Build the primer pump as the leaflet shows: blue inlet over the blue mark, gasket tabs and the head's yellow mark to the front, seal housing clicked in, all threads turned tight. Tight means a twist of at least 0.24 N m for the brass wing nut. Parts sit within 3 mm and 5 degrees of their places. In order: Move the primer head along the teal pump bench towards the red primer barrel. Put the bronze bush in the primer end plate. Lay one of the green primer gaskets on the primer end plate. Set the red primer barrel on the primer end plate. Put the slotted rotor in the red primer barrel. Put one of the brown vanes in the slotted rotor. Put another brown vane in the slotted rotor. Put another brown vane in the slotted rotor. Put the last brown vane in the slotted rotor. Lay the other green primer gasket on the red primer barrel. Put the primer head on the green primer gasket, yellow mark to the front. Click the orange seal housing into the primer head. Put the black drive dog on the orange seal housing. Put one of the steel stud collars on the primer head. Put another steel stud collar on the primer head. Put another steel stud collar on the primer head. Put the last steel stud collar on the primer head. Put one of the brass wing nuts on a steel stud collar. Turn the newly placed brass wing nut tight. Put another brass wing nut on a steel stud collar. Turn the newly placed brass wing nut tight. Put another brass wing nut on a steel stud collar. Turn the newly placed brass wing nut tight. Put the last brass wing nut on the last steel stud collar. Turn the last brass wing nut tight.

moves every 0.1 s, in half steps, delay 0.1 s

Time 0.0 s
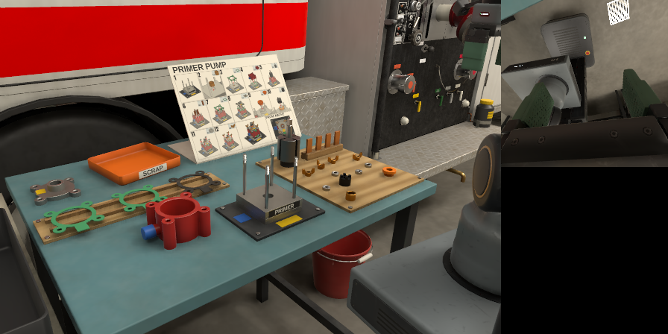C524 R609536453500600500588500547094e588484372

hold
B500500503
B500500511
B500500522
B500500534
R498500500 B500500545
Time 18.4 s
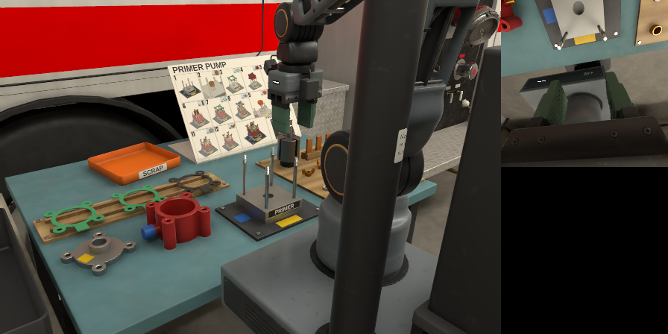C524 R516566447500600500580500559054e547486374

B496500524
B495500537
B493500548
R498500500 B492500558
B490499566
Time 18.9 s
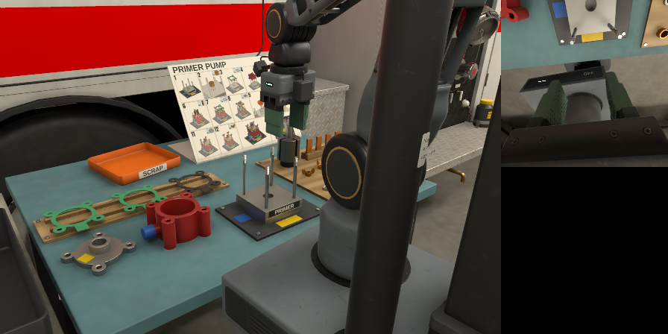C524 R511566442500600500575500567054e549486373

B489499573
R500500500500498500500 B488499576
B488499579
B488499580
B489499580
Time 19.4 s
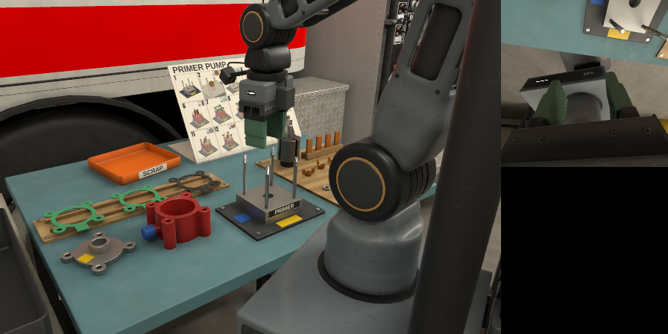C524 R500566426500600500554500584054e556486369

B489499576
B490499570
B491499561
B492499552
B493499543
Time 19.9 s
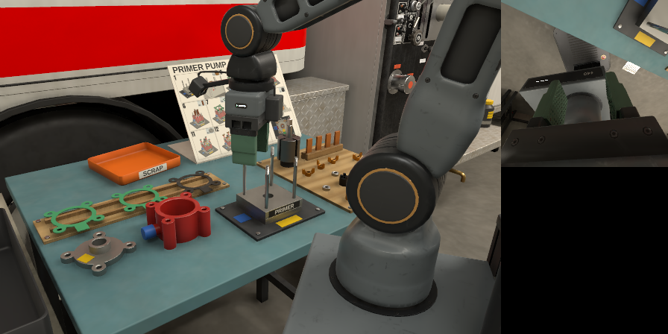C524 R494566408500600500530500596054e563486368

B495500532
B497500519
R500500502 B498500506
R500500502500502500500 B494500491
B487500475
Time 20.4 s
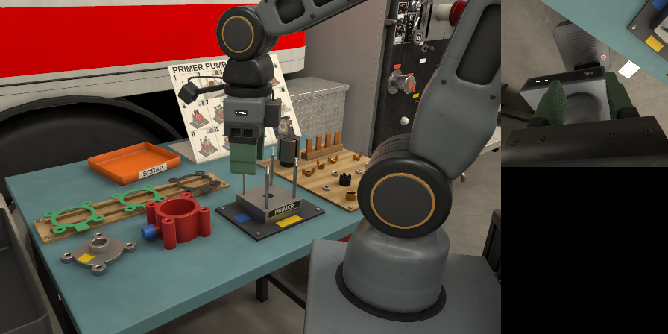C524 R493566401500600500520500598054e566486368

B477501458
B469501444
R502500502 B463502434
B459503428
B458503425
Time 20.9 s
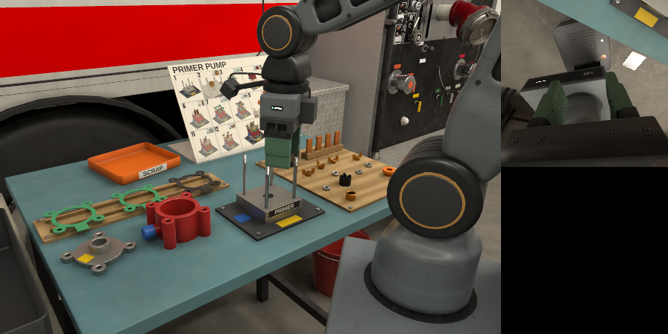C524 R511566408500600500535500594054e577486364

B460503430
B463502436
B469502447
B476501459
B486501475
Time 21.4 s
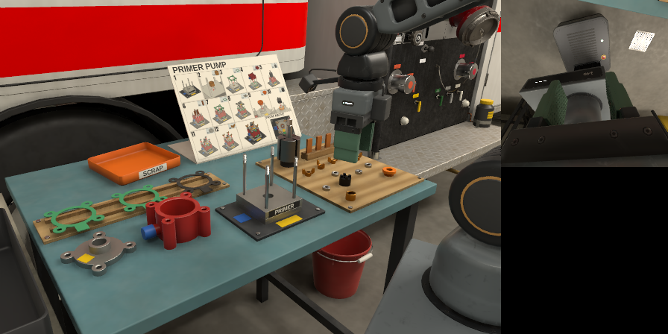C524 R540566413500600500557500582054e593486355

R498500500 B495500490
R498500498 B506500489
B515500476
R498500502 B524499457
B531499442
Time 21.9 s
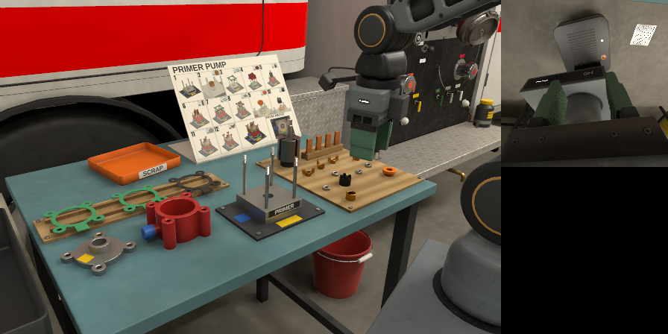C524 R544566416500600500563500578054e594486354

B537498433
B540498429
R500500502 B540498426
B538498431
R502500500 B534498437
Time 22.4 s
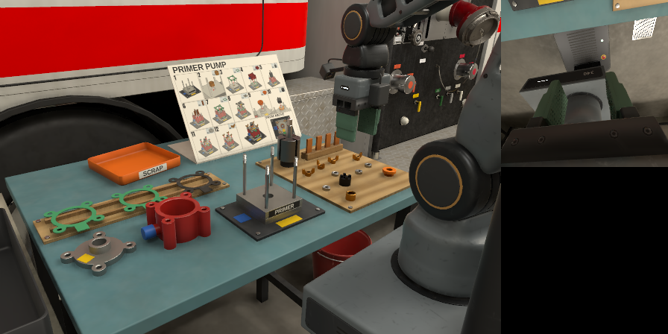C524 R545566439500600500579500561054e578486367

B528499449
B520499465
B511500482
R500500498
hold
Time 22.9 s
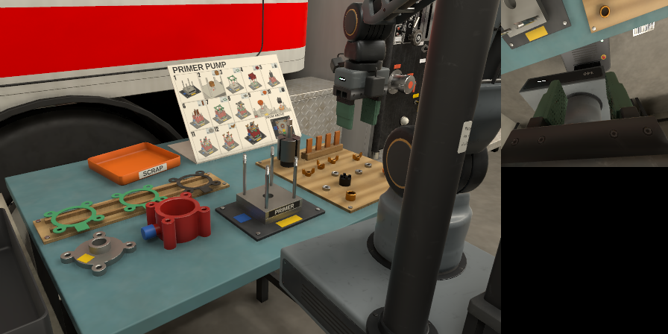C524 R549566455500600500588500547054e570486378

hold
R498500502
hold
hold
R500504502500500500483
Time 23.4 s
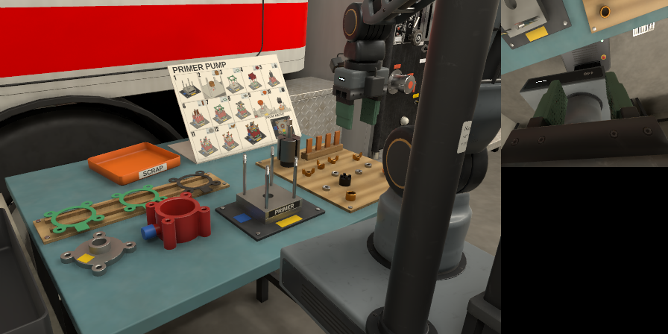C524 R548566454500600500588500547054e570486378

R503522510
R508544519
R513572533
R515594541
R518604547
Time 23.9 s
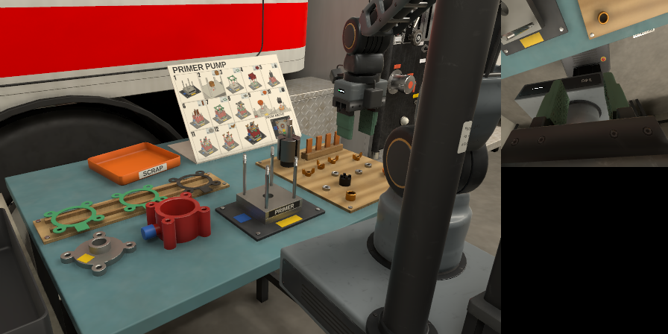C524 R550575458500600500588500548044e567484386

R518606547502498500500
R518606547
R516602545
R513580535
R510556525
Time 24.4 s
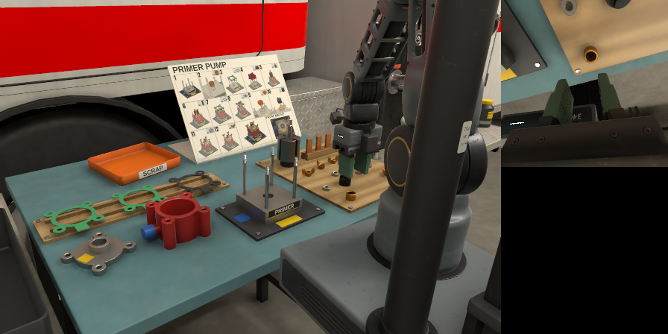C524 R554602470500600500588500548037e561486418

R505530514
hold
hold
hold
hold
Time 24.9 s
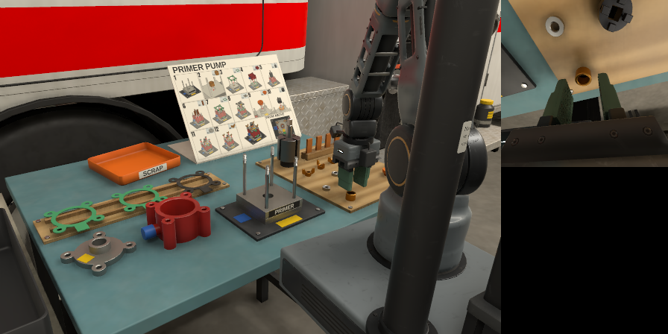C524 R556610473500600500588500548037e561489427

R500512500
R498524498
R498528498
R498524500
R500516500500498500500
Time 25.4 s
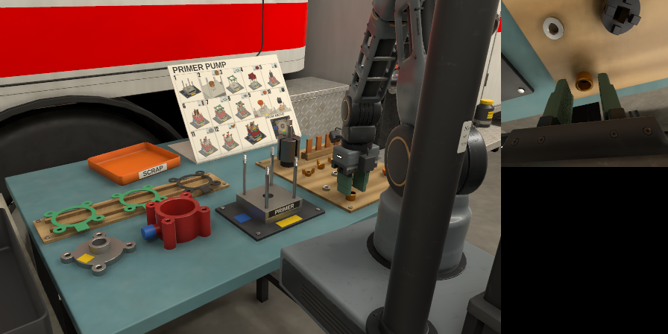C524 R555614473500600500588500548037e560490431

hold
R500500500500500500500
hold
R500500500500500500464
hold
hold
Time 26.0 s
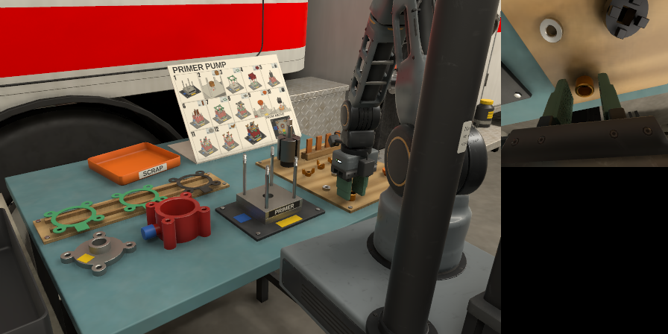C524 R555616473500600500587500549037e560491433

hold
hold
hold
R500498500
R500494500
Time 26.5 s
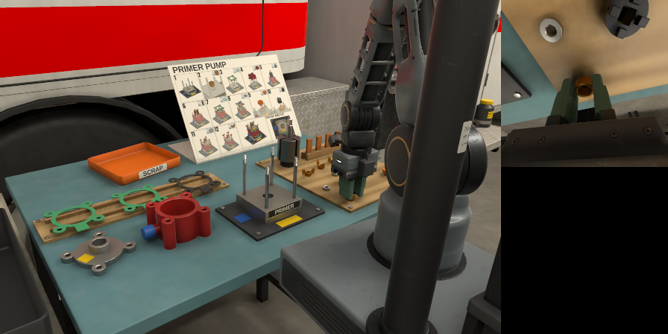C524 R555616473500600500587500549023e560491433

R498488500
R484468497
R465448493500498500500
R445432486500496500500
R430428483498494500500
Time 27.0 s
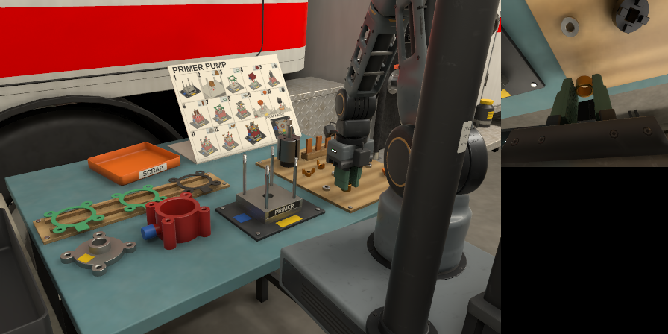C524 R550607472500600500587500550023e559489426

R421426484498494502500
R418426482500494502500
R418426482500494502500
R416428482498494500500
R410446481498494500500
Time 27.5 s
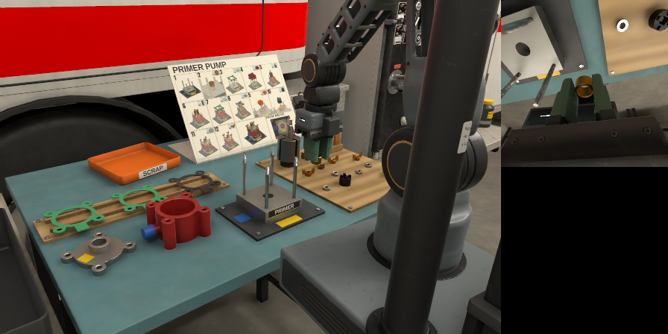C524 R530588467500600501584500554023e559484410

R404470479500492502500
R410512481500492502500
R421548484
R443558488498496500500
R465546493
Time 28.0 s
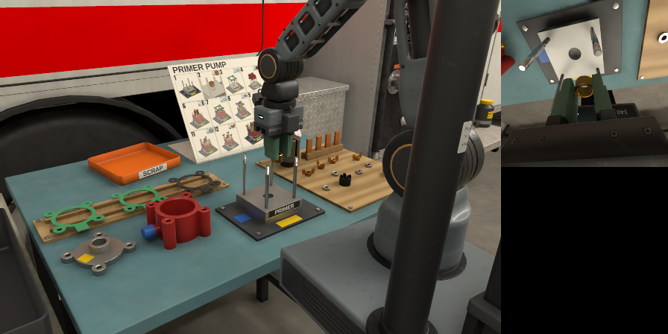C524 R508589463501600500581500559023e553485411

R486526495
hold
hold
hold
R500514502
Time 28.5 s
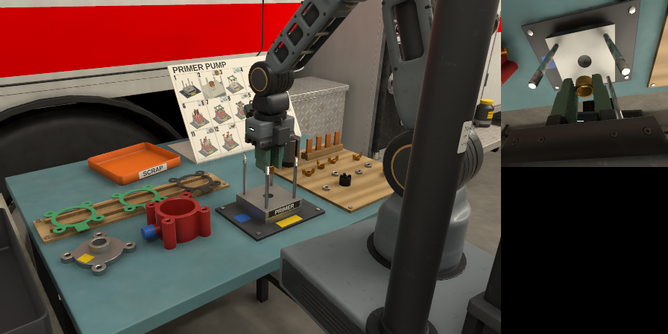C524 R505593462500600500581500559023e548487415

R500528500
R500542500
R500548500
R500548500
R500540500
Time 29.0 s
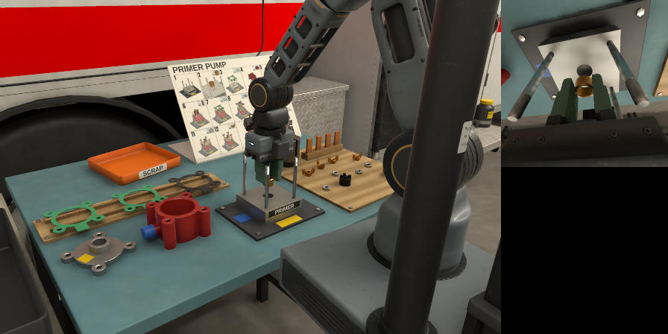C524 R505602462500600500581500559023e544489420

R500528500
R500520500
R500520500
R500520500
R500514500
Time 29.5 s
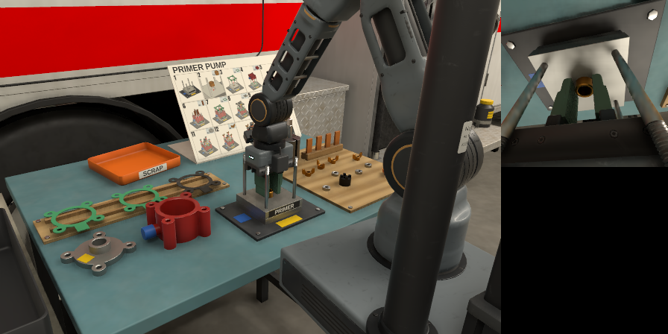C524 R505609462500600500581500559023e540492424

hold
hold
R500500500500500500512
hold
hold
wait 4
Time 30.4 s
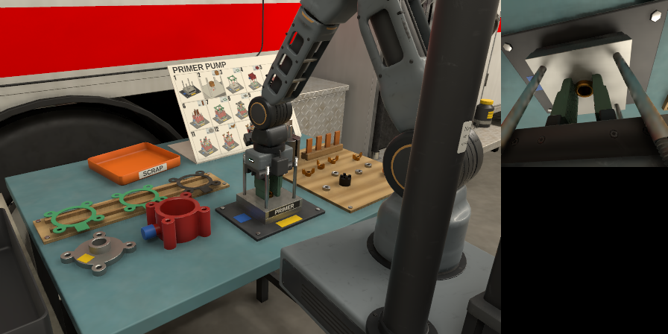C524 R505610462500600500580500559024e539492425

hold
R500496500
R500486500
R500476500
R500466500
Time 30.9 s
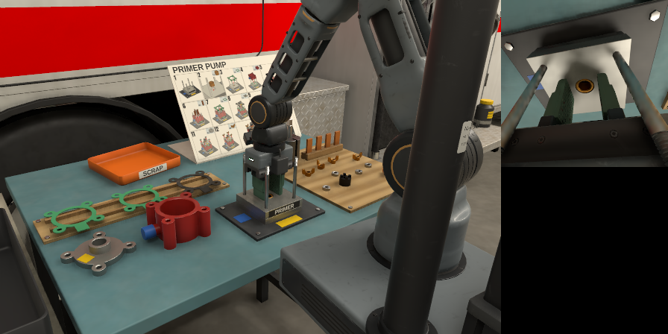C524 R505609462500600500580500559035e540492424

R500448500
R498428500
R488414499
R472408496
R447424494
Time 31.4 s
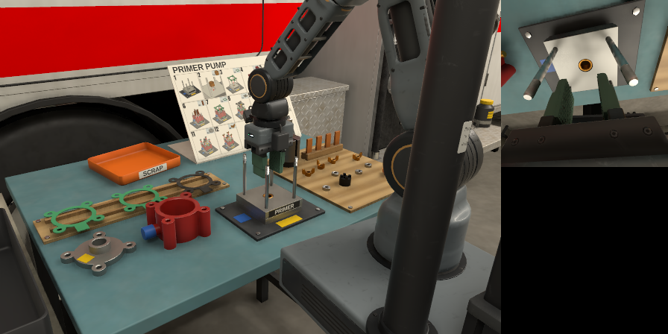C524 R504594462500600500581500559035e547487416

R419454490
R401486488
R395508488
R399524488
R399536488
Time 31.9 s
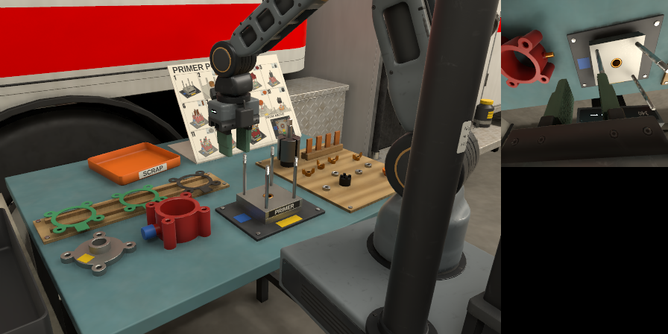C524 R483584459501600500581499559035e540489416

R401546488
R403550490
R405552489
R407554489
R415562491
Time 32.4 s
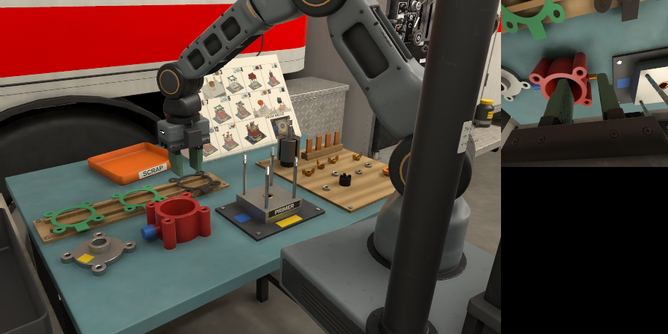C524 R458594456501600500581499559035e521501421

R425572492
R443570492
R466558497
R484538499
hold
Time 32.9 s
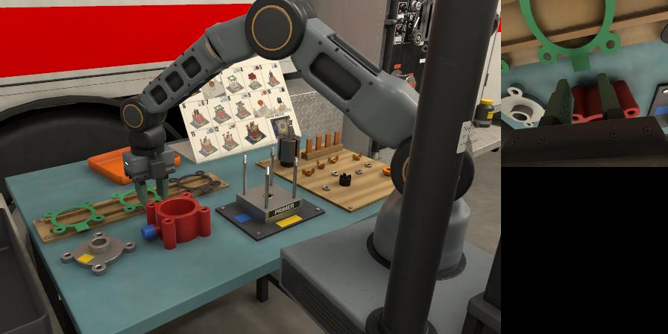C524 R441610454501600500581499559035e506516424

hold
hold
hold
R504510502
R506518502
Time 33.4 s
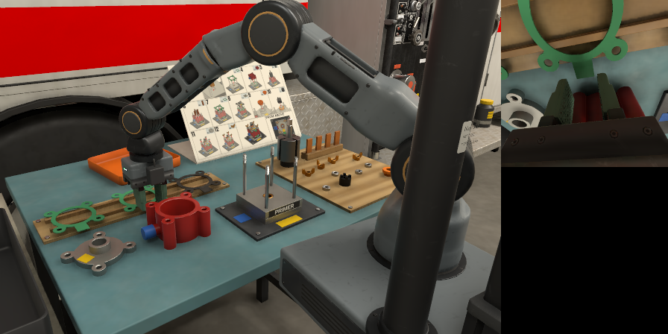C524 R440613454500600500581500559035e505517424

R504522502
R502520500
R500512500
hold
R500498500500498502500
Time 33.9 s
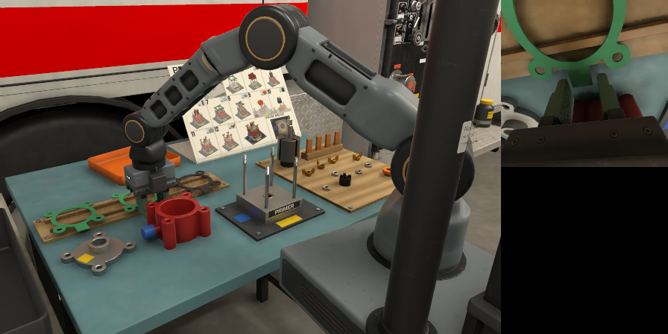C524 R441617454500600500581500559035e504519425

R500500500
hold
R500500500500502500485
hold
R500498500500500500500
hold
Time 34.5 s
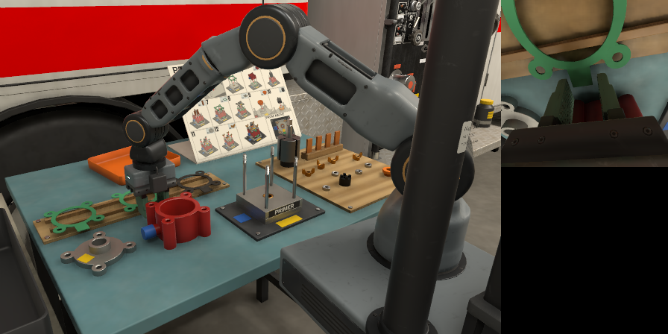C524 R441617454500600500581500559034e504519425

hold
hold
hold
R500494500
R502484500
R504456500
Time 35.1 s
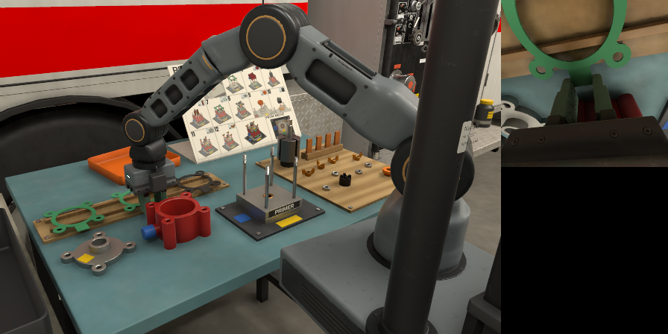C524 R441616454500600500580500560023e504519425

R514430499
R538420497
R564428493
R580440492
R590448491
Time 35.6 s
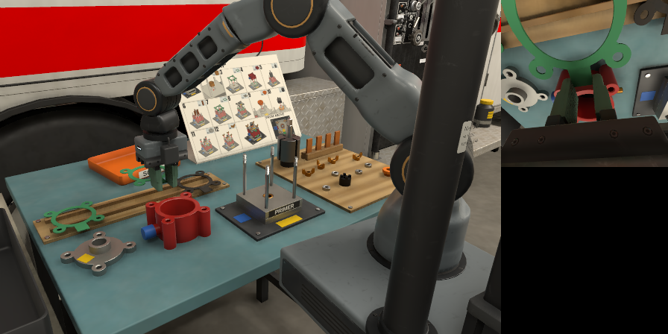C524 R450599453499600500580501560023e513507422

R593454489
R595456489
R596458490
R598462490
R599470488
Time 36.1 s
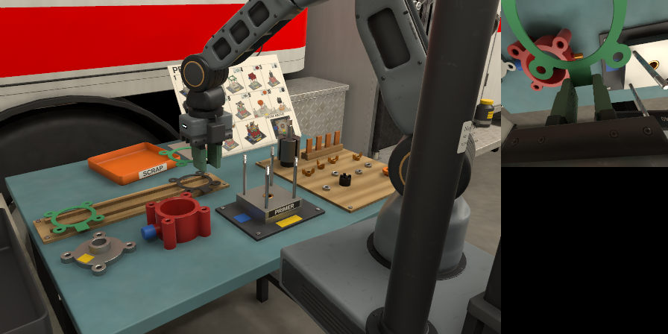C524 R474587451499600500580501560023e533491415

R601478488
R604486490
R604492490
R604498490
R601502488
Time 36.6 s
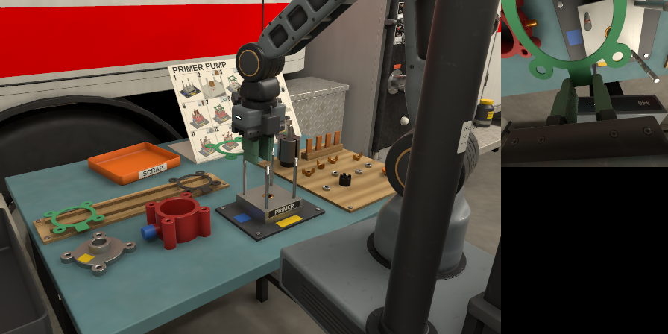C524 R501583447499600500580501560023e554484406

R584506491
R560506493
R532504497
hold
hold
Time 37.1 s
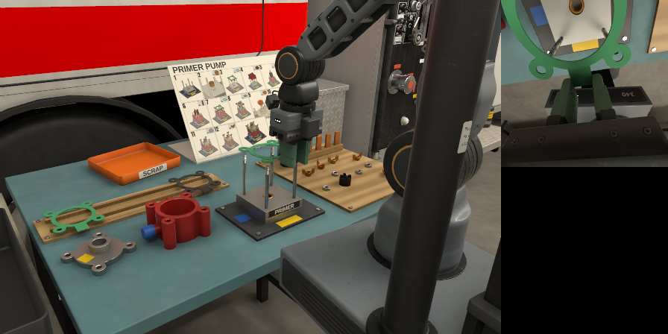C524 R517584445499600500580501560023e565483397

hold
hold
R500506500
R500512502500502500500
R500516502
R500518500
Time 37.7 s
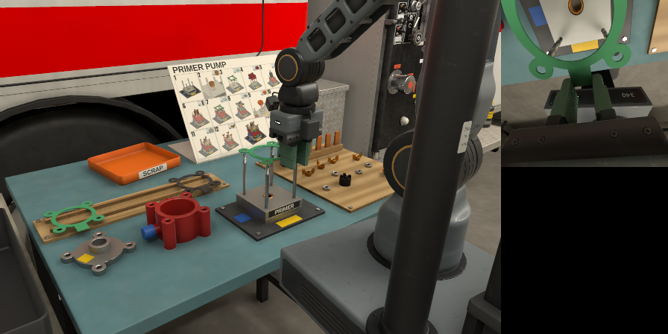C524 R517585446500600500581500559023e564483398

R500522500
R502528500
R502542500
R500552500
R498558500
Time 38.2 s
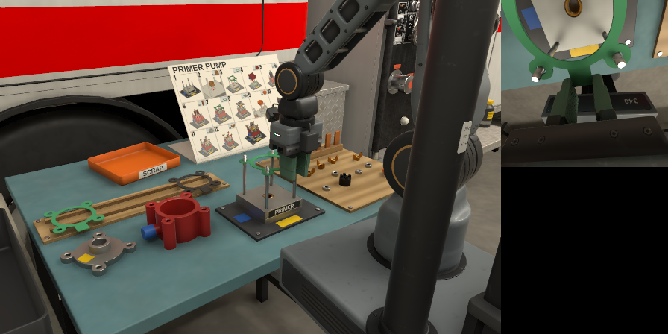C524 R517592446500600500581500559023e560483402

R500556500
R500556500
R500554500
R500544500
R500530500
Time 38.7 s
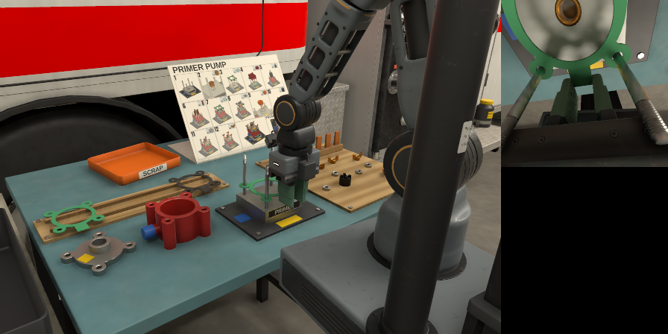C524 R517607446500600500581500559023e549486413

R502514500
hold
R500500500
hold
hold
hold
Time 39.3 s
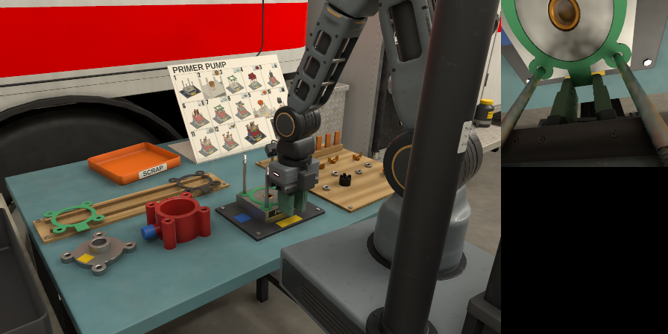C524 R517611446500600500581500559023e546487416

R500500500500500500510
R500500500500500500508
hold
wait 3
R500494500
R500482500
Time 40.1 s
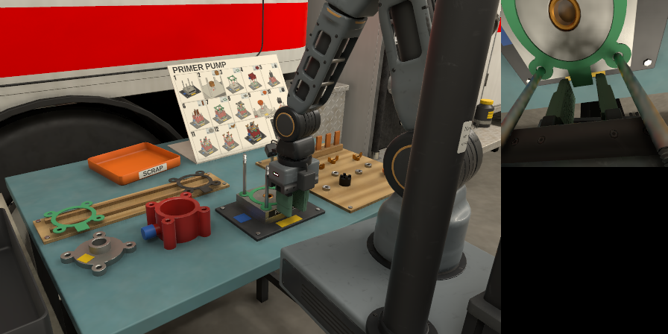C524 R517611446500600500581500559031e546487416

R500460500
R500434500
R498414500500502500500
R496402500500504500500
R480402502500514500500
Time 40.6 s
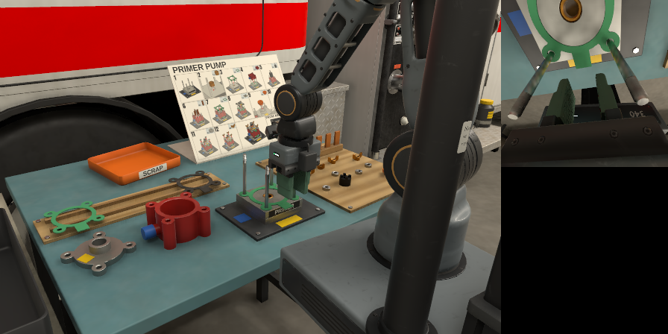C524 R517598446499600500581500559031e556484406

R456410499498532500500
R426436502498550500500
R402472504498566500500
R390502503498576500500
R388522501500578500500
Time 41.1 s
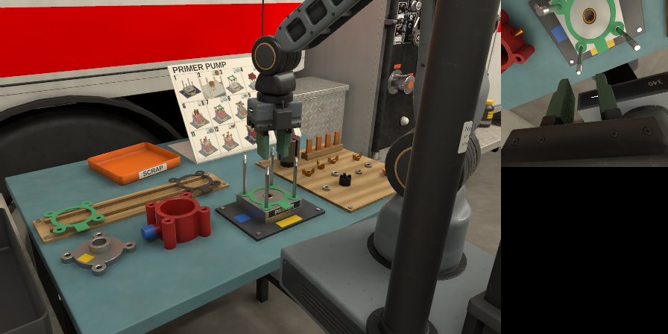C524 R503579446499600500596501528031e559483402

R390536503500576500500
R394546502500574500500
R396550502498572502500
R396550502500572502500
R398552502500572502500
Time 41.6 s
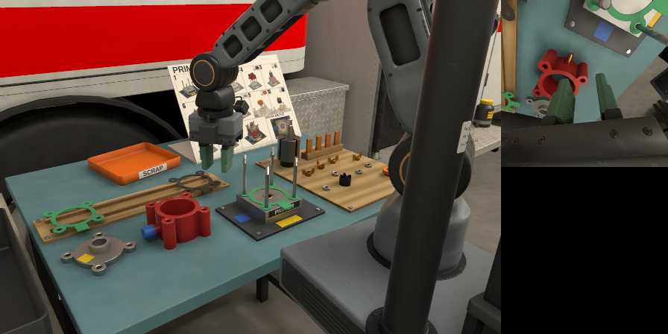C524 R475588447500600500592500462031e536490413

R404556502500568502500
R420552500500554502500
R444544500500538502500
R470530500500522502500
R488514501
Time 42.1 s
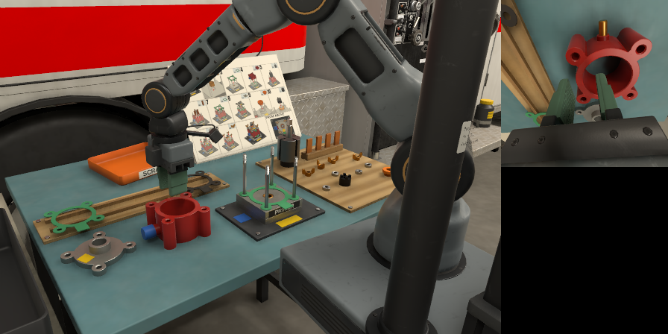C524 R453601447500600500561500421031e517503419

hold
hold
hold
R500518500
R500534500
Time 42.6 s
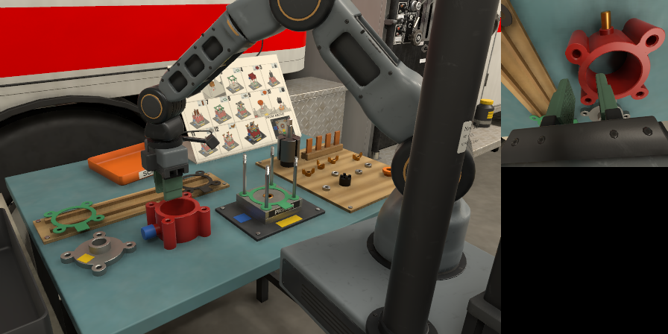C524 R452603447500600500557501418031e515504419

R502540500
R502536502
R502522500
R500508500
hold
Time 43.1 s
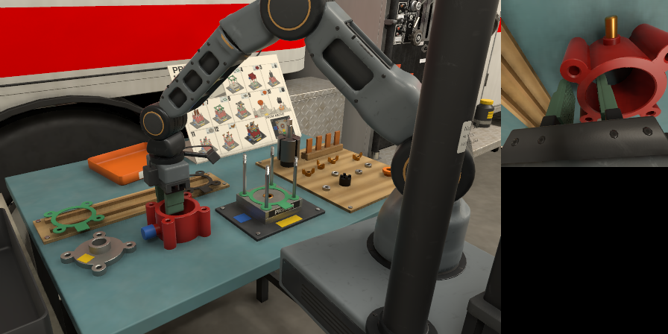C524 R452611447500600500558500418031e512507421

hold
R500500500500500500469
hold
hold
hold
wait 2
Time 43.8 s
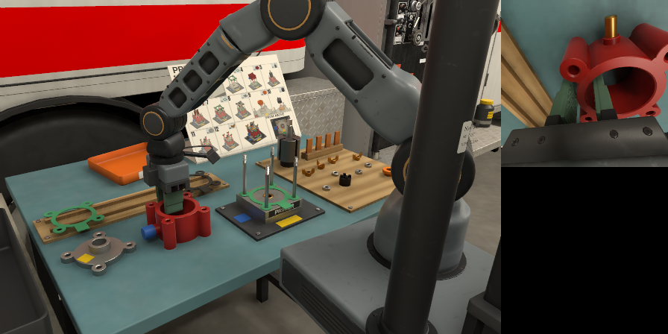C524 R452611447500600500558500418020e512507421

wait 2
R500498500500500500500
R500492500
R502480502
R515452507
R531426514
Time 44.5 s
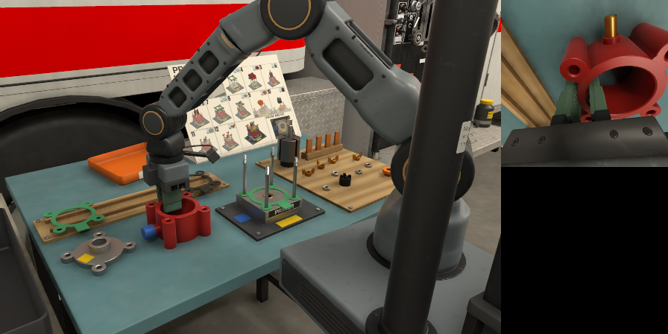C524 R452610447500600501557501418015e513507420

R546408520
R556406526
R560408527498498498500
R564412529
R566414529
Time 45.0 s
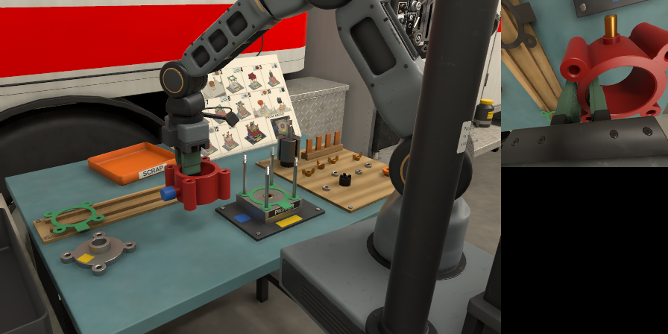C524 R463589453500600501558501419015e527495418

R571422531
R581444538
R594466543
R598484544498498500500
R591492541
